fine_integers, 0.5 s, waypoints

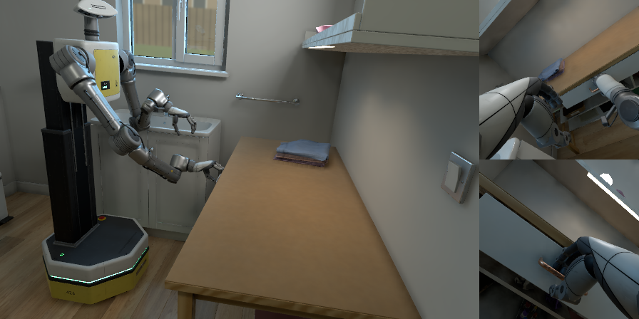R 700 17 714, 72 1 -70, 70 1 72, 27, tips 14 24 134, 27 71 135, 6 64 133, -11 72 131. L 467 148 902, 26 3 -97, -96 -14 -26, 60, tips 12 -13 134, 25 -89 136, 7 -89 136, -11 -90 131. Base. Camera 959 -1497 1363, -11 94 -33, 99 14 8
70001,1653,71447,17379,17692,7486,2736,1425,2397,13352,2672,7067,13525,602,6440,13274,-1119,7174,13120,46746,14831,90229,-22230,19181,-2554,5994,1240,-1277,13379,2461,-8898,13565,651,-8884,13566,-1135,-8953,13137,0,0,0

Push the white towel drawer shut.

70013,1484,71667,17553,17691,7326,3655,1446,2745,13389,2322,7498,13552,655,8721,13764,-1117,7258,13135,46748,14796,90247,-22229,19180,-2548,5991,1231,-1323,13381,2437,-8949,13555,647,-8880,13570,-1104,-8890,13191,57,-1,-1
